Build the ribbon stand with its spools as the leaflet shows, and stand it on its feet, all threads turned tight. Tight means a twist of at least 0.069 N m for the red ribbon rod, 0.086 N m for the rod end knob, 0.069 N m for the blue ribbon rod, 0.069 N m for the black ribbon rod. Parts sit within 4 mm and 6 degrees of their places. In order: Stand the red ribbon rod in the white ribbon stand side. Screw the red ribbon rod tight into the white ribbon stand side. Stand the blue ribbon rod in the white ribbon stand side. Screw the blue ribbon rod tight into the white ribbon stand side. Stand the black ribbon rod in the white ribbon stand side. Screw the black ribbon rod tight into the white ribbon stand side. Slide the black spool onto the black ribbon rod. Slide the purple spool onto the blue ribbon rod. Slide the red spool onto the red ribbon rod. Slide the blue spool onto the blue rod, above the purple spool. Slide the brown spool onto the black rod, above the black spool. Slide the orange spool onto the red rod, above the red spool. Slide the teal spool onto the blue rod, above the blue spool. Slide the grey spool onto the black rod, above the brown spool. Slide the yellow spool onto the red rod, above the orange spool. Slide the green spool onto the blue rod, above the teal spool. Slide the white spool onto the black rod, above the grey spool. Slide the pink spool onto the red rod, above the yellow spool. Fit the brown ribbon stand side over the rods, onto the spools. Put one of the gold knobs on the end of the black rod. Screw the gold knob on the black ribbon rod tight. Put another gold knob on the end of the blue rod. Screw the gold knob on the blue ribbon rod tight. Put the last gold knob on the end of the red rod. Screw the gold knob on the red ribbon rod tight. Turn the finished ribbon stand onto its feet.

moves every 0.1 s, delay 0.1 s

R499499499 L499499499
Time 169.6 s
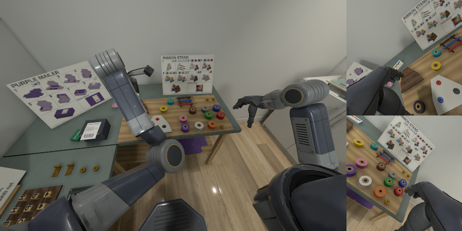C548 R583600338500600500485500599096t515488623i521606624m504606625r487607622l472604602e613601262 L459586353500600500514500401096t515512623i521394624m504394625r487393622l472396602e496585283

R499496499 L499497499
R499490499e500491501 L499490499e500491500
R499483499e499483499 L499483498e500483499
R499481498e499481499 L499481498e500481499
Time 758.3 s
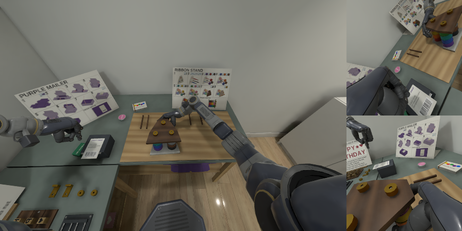C548 R490640347466564432411500545066t515507624i524587625m507588626r490540566l478539559e567606304 L401608313499600499455499411000t521456580i518452625m506456575r490460566l477462559e382595226

Rm500495500
Rt500505500i500495500m500495500
Ri500495500m500495500
Rt499499500i500495500m500495499
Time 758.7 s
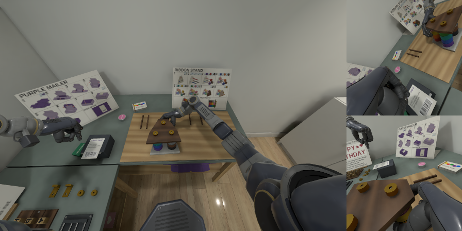C548 R490640347466564432411500545053t516513624i524581625m506582626r490540566l478539559e567606304 L401608313499600499455499411000t521456580i518452625m506456575r490460566l477462559e382595226

Ri499500500m500494500
Rt499500500i499500500m500499500
Rt501515499i499495500m500495499r500500499l501500499
R501500499t502528495i499487498m499490497r500500497l501500497
Rt503536491i499482497m499484495
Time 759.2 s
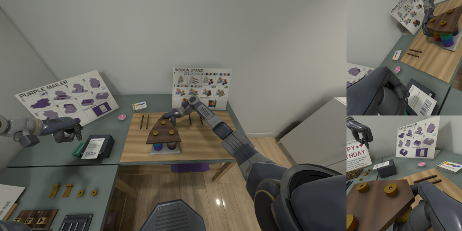C548 R490639347466564432411500545051t515512624i523579625m506577626r490540566l478539559e567606304 L401608313499600499455499411000t521456580i518452625m506456575r490460566l477462559e382595226

Rr500500497
R500498499501500500500t502535490i498481496m500483495r500500497l500500498
R500493498506500500500l500500498
R501486497513500501500r500500497l501501498
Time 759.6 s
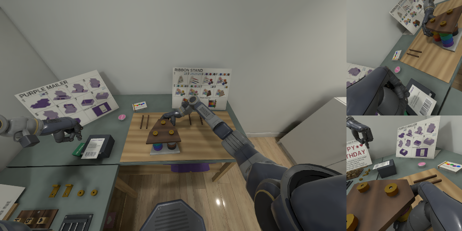C548 R490639347466565432410500545046t515516624i524577625m506576625r490540562l479539556e567606304 L401608314499600499455499411000t521456580i518452625m506456575r490460566l477462559e382595226

R501480495517500502500r500500497l501501498
R501478494519500502500
R502478494520500502500t504535490r500501498l500500498
R502480494520500502500
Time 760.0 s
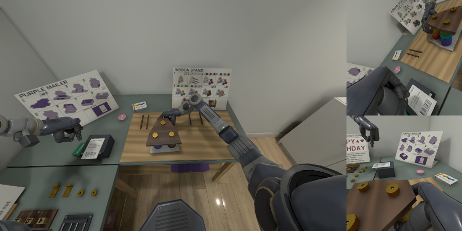C548 R489634346465577446411490544046t515516624i524577625m506576625r491540559l479540553e574609299 L401608313499600499455499411000t521456580i518452625m506456575r490460566l477462559e382595226

R502483493519499502500e512506488
R501485491519499502500r499501499l500501499e512507487
R501487490519500502500e510510484
R502490489519500502500e507511482
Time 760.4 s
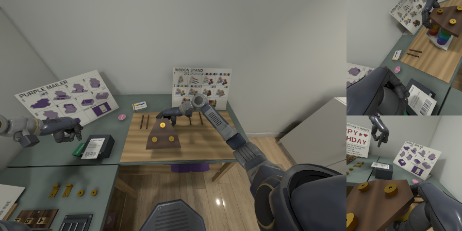C548 R490627344463589475411474537046t516516624i524577625m506576625r490541557l479540552e579613293 L401608313499600499455499411000t521456580i518452625m506456575r490460566l477462559e382595226

R502490489518500502500r500501499l500501499e505511482
R502491489516500501500e504510483
R502491489514499501500e502509485
R502491489512499501500e502508486
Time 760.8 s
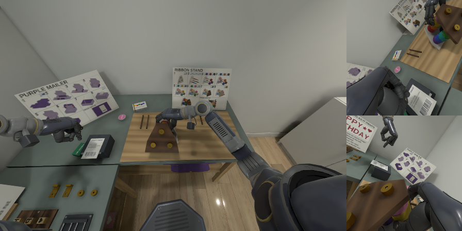C548 R490623341461592497412464530046t516515624i524577625m506575625r490542556l478542551e582618284 L401608314499600499455499411000t521456580i518452625m506456575r490460566l477462559e382595226

R502491490510500501500e501507487
R501492491509500501500e501506489
R501494494m500485496r500501500
R501495497
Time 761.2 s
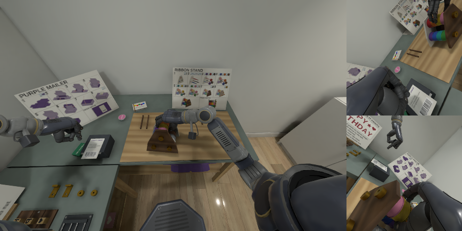C548 R490621337461591515412458522046t514515625i523576625m506575625r490542556l478542551e582622278 L401608313499600499455499411000t521456580i518452625m506456575r490460566l477462559e382595226

hold
hold
hold
R502497498
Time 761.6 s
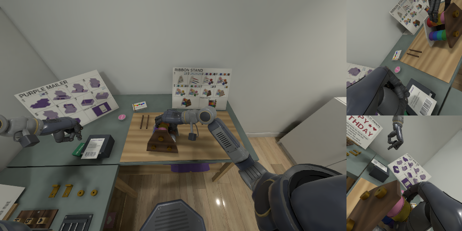C548 R490620337460590517412458521046t515515625i524576625m507575625r490543556l478542551e582622278 L401608314499600499455499411000t521456580i518452625m506456575r490460566l477462559e382595226

hold
hold
hold
hold
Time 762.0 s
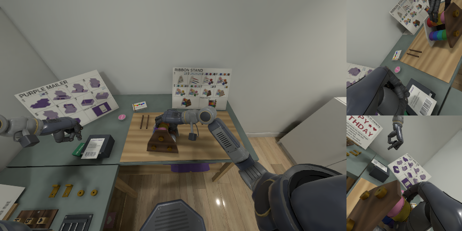C548 R490620337460590517412458521046t515515625i524576625m507575625r490543556l478542551e582622278 L401608313499600499455499411000t521456580i518452625m506456575r490460566l477462559e382595226

hold
R500504501504500500500
R500510503507500500500
R500511501505500500500t505537489
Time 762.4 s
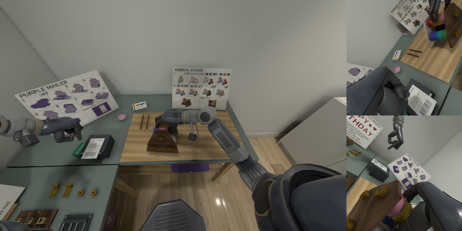C548 R490621337461590519412457520046t515515625i524576625m507575625r490543556l478542551e582623277 L401608313499600499455499411000t521456580i518452625m506456575r490460566l477462559e382595226

R501509497504500500500
R501508491507500500500
R500506486509500500500
R501505486509500499500
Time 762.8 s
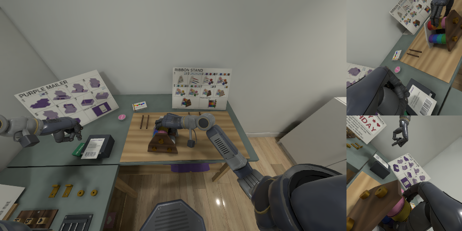C548 R490626337461588526412456516046t516515625i524576625m507575625r490543556l478542551e579627269 L401608313499600499455499411000t521456580i518452625m506456575r490460566l477462559e382595226

R501504490508500499500
R501501494
hold
hold
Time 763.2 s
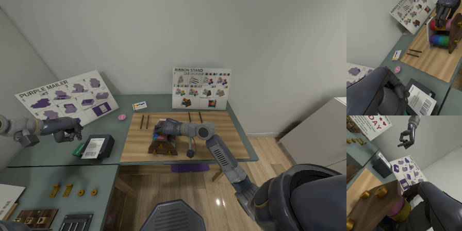C548 R490628334462584537411455510046t516515625i524576625m507575625r490543556l478542551e575631260 L401608314499600499455499411000t521456580i518452625m506456575r490460566l477462559e382595227

hold
R501500499500500500500t503528493i498486497m499489497
Rt501510499i499495499m500496499
Rt500499500i500501500m500501500
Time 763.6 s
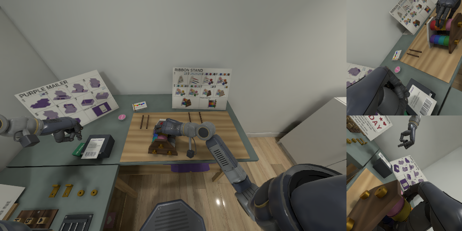C548 R489628333462584537411455510046t516515625i524576625m507575625r490543556l478542551e575631260 L401608314499600499455499411000t521456580i518452625m506456575r490460566l477462559e382595226

R501500499t500498500i500502500m500502500
Rt500497500i500503500m500503500
Rt500497500i500504500m500504500
Rt500489499i500511500m500511500r500498503l500498504
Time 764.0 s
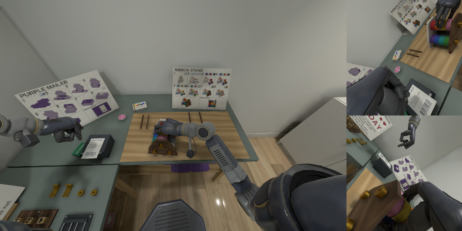C548 R489628333462584537411455510051t516512625i524578625m507577625r490543556l478542551e575631260 L401608314499600499455499411000t521456580i518452625m506456575r490460566l477462559e382595227

R501498499t500491499m500510500r500498506l500499503
R502489497t500495500r500499505l501498506
R504478496r500499503l500499503
R506469495t500501500r500500502l500500503
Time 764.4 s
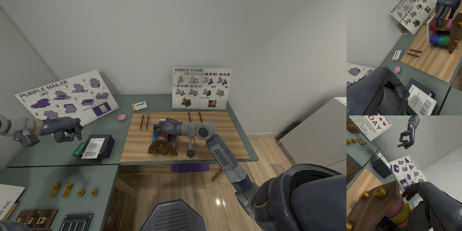C548 R490627333462585537411455510071t515503624i524589625m507588625r490541561l478540554e576630261 L401608314499600499455499411000t521456580i518452625m506456575r490460566l477462559e382595226

R508464494r500500502l500500502e515488522
R511463494t500501500r500500502e516486522
R516465495r500500502e516486519
R528470497r500500502l500500501e517489509
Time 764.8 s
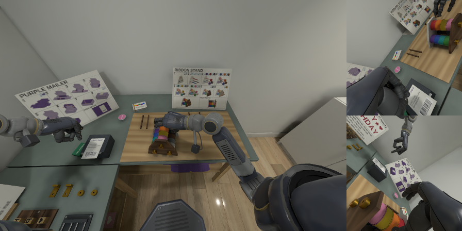C548 R493612331462585537411455510071t515504624i524590625m507589625r490541563l478540558e581626270 L401608314499600499455499411000t521456580i518452625m506456575r490460566l477462559e382595226

R540475500e519491499
R544480501r500499501e519492494
R543483501l501499501e518492493
R534487501e514494495
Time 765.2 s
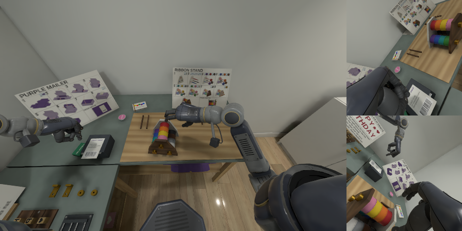C548 R508601331462584537411455510070t515504624i523590625m507589625r490541565l478540559e589621271 L401608314499600499455499411000t521456580i518452625m506456575r490460566l477462559e382595226

R522492501e509495498
R511496501500500500500
hold
hold
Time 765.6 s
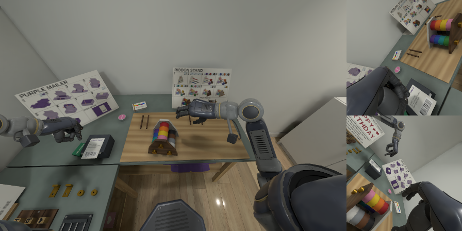C548 R518597331461584537411455510070t515504624i523590625m507589625r490540566l479539560e593619269 L401608314499600499455499411000t521456580i518452625m506456575r490460566l477462559e382595226

hold
hold
hold
hold
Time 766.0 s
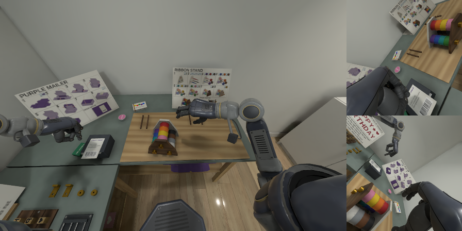C548 R518597331462584537411455510070t515504624i523590625m507589625r490540566l479539560e593619269 L401608314499600499455499411000t521456580i518452625m506456575r490460566l477462559e382595226

hold
hold
hold
hold
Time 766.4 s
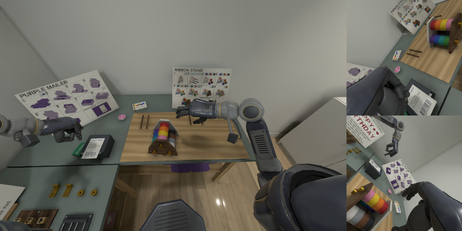C548 R518597331462584537411455510070t515504624i523590625m507589625r490540566l479539560e593619269 L401608314499600499455499411000t521456580i518452625m506456575r490460566l477462559e382595226

done
